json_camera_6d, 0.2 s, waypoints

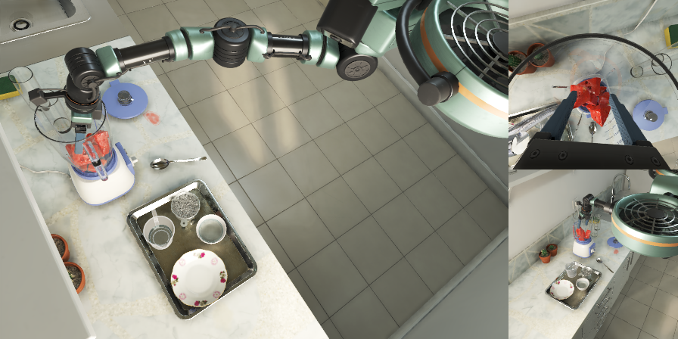R -435 -82 833, -45 46 76, -23 -89 39, 62. Camera 1033, 18 -44 -88
{"arm": {"position": [-0.435, -0.082, 0.833], "rotation": [-0.860, -0.002, -0.510, -0.232, -0.889, 0.395], "gripper": 0.062}}

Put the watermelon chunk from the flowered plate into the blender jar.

{"arm": {"position": [-0.429, -0.095, 0.807], "rotation": [-0.860, -0.003, -0.510, -0.232, -0.889, 0.395], "gripper": 0.062}}
